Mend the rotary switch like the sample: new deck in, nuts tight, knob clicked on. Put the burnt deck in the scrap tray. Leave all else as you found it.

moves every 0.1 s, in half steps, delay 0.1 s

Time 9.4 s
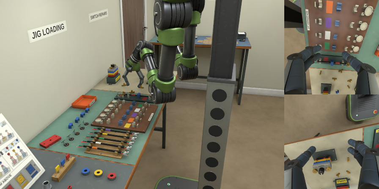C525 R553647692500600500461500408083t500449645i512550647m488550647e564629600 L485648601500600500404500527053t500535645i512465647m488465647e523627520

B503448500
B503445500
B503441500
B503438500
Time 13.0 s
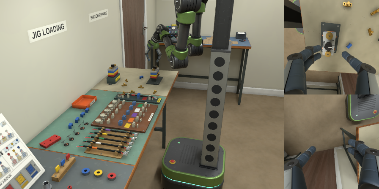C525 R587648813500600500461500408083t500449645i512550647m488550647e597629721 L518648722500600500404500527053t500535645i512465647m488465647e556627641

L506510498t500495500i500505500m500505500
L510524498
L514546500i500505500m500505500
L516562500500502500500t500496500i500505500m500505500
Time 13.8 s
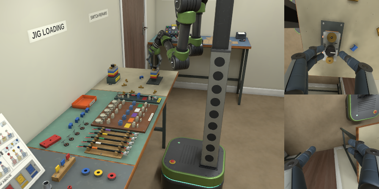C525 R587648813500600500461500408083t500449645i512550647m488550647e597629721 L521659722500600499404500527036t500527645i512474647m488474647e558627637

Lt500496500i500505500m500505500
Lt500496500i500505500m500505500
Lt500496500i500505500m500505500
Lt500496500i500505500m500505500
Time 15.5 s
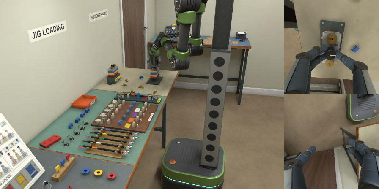C525 R587648813500600500461500408083t500449645i512550647m488550647e597629721 L521662722500600499404501528016t500516644i512482646m488483646e558628636

L502460498
L502462496
L502468496
L500474498
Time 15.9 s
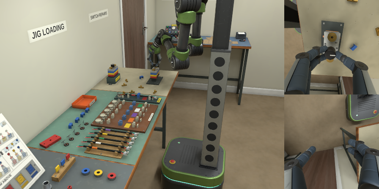C525 R587648813500600500461500408083t500449645i512550647m488550647e597629721 L521656722500600500404500527016t500516643i512482646m488483646e558627638

L500480498
L500486498
hold
hold
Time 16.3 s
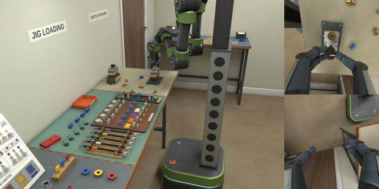C525 R586648813500600500461500408083t500449645i512550647m488550647e597629721 L521653722500600500404500527016t500516643i512482646m488483646e557627639

L502498498
hold
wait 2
L490492496t500466479i500534483m500532484
L476484497t500471483i500530486m500528487
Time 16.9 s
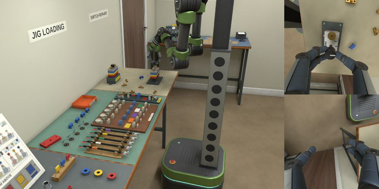C525 R587648813500600500461500408083t500449645i512550647m488550647e597629721 L521653722500600500404500527016t500516643i512482646m488483646e557627639

L442484496t500476488i500526489m500524490
L412490496t500481491i500521491m500520492
L396506495t500486495i500517494m500515495
L396524495t500492498i500512496m500511497
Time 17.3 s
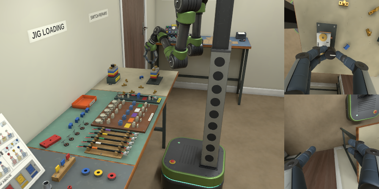C525 R587648813500600500461500408083t500449645i512550647m488550647e597629721 L511651722500600500404500527017t500516643i512482646m488483646e555627641

L406552494t500493498i500511496m500509497
L414580494t500491497i500512496m500510497
L422600494502500502500t500489496m500510496
L428612496t500488496i500512496m500511496
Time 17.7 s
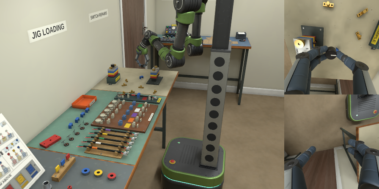C525 R587648813500600500461500408083t500449645i512550647m488550647e597629721 L496660722500600499404501527019t500519645i512483646m488483646e551626643

L440616496
L452614497m500510497
L470596497t500489496i500511496
L484574496
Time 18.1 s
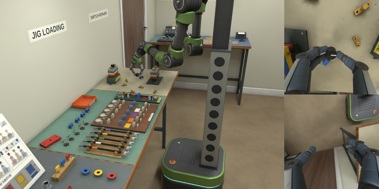C525 R587648813500600500461500408083t500449645i512550647m488550647e597629721 L486678722500600500404500527018t500519645i512483646m488483646e548625643

L494546498
L500528498
hold
L502506498
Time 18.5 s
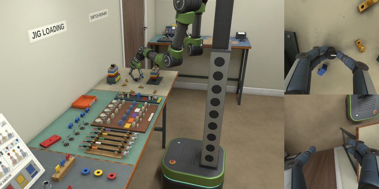C525 R587648813500600500461500408083t500449645i512550647m488550647e597629721 L484686722500600500404500527018t500519645i512483646m488484647e547625644

hold
hold
hold
Lt500492497i500508497m500507497
L502500498t500497499i500503499m500502499
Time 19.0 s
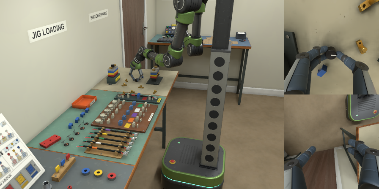C525 R587648813500600500461500408083t500449645i512550647m488550647e597629721 L484687722500600500404500527018t500519645i512483646m488484647e547625644

Lt500501500i500499500m500499500
Lt500502500i500498500m500498500
L502498498t500503500i500497500m500497500
L500494498t500504500i500496500m500496500
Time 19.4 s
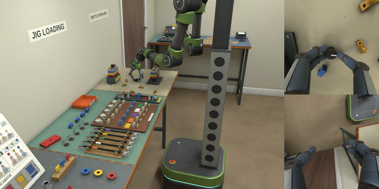C525 R587648813500600500461500408083t500449645i512550647m488550647e597629721 L484687722500600500404500527023t500521645i512481647m488482647e547625644

L500480498t500513500i500486500m500485500
L502462498t500520501i500480500m500479500
L506430496t500526501i500474500m500473500
L514400496t500526500i500474500m500474500
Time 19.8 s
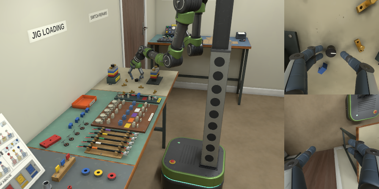C525 R587648813500600500461500408083t500449645i512550647m488550647e597629721 L484684722500600500404500527052t500535646i512467647m488467647e547625643

L522376493t500517500
L532366493
L540372491
L548386491
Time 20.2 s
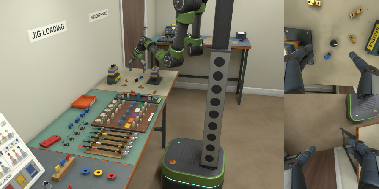C525 R587648813500600500461500408083t500449645i512550647m488550647e597629721 L488665721499600501404499527093t500556646i512445647m488446647e548625643

L560420486
L576454484m500499500
L599480479
L621494479
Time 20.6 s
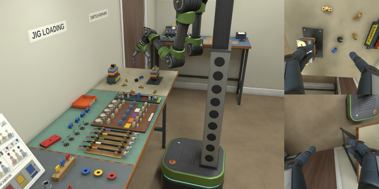C525 R587648813500600500461500408083t500449645i512550647m488550647e597629721 L497652719499600500404499527094t500556646i512445647m488445647e550626642

L635500476
L639506474
L623520477
L602536481
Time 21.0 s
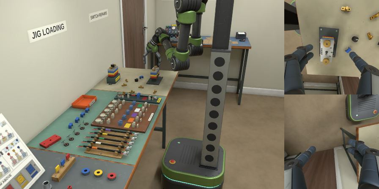C525 R587648813500600500461500408083t500449645i512550647m488550647e597629721 L518652716499600500404499527095t500556646i512445647m488444647e557628635

L566550486
L534552491
L514542496500500498500
L504530498
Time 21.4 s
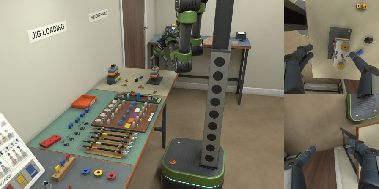C525 R587648813500600500461500408083t500449645i512550647m488550647e597629721 L529660714499600500404499527095t500556646i512445647m488444647e561629628

hold
hold
hold
hold
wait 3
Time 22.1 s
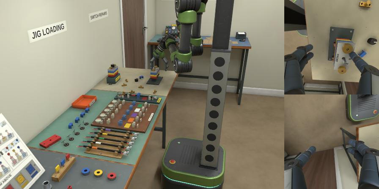C525 R587648813500600500461500408083t500449645i512550647m488550647e597629721 L529663714500600500404500527095t500556646i512445647m488444647e561629627

L503500480
L507500464
L516500442
L528500431
L547500445
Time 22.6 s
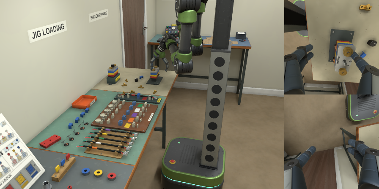C525 R587648813500600500461500408083t500449645i512550647m488550647e597629721 L530663711500600500404500528100t500562645i512445647m488444647e562629623

L561500476t500489502
L557498525t500487502
L534498561t500490501
L492500562t500498500
